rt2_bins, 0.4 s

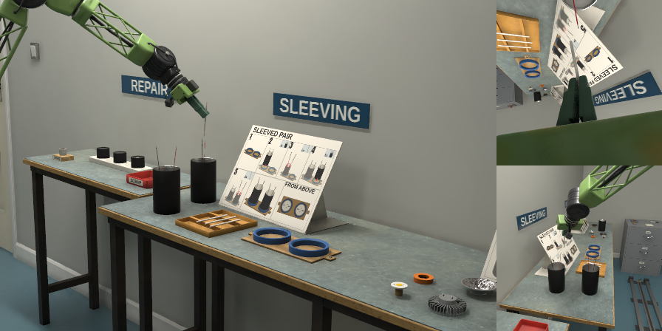R 926 69 302, 66 -19 -72, 34 94 7, 4. Base. Camera 835 -2251 627, 10 97 -21, 100 -10 1

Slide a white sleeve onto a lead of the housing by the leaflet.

0 128 139 121 130 117 123 255 128 128 128
